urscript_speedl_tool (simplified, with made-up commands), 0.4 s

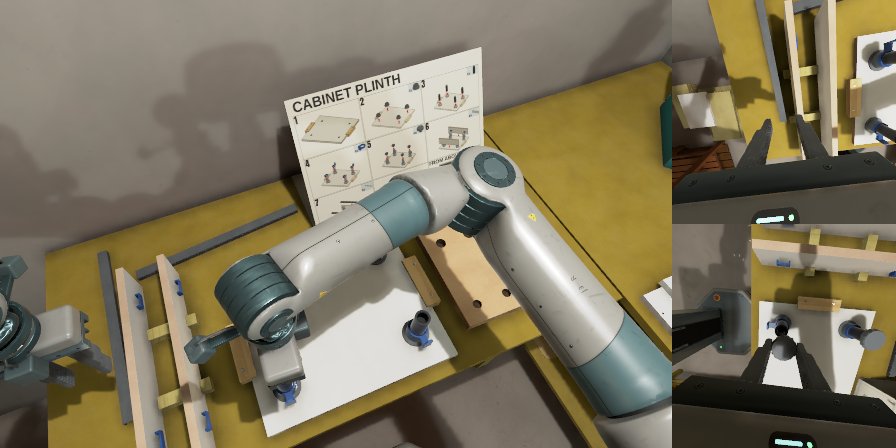R -86 663 169, 1 100 0, -32 0 95, 44. L -394 649 150, 0 100 0, 93 0 38, 44. Base. Camera 817, -1 84 54, 100 1 0

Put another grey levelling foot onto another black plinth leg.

right: speedl(in_tool([0.013, -0.005, 0.026, 0.00, 0.00, -0.03]), a=5)
right: rq_move(187)
left: speedl(in_tool([0.000, 0.000, 0.000, 0.00, 0.00, 0.00]), a=5)
left: rq_move(167)
set_base([0.000, 0.000, 0.000])
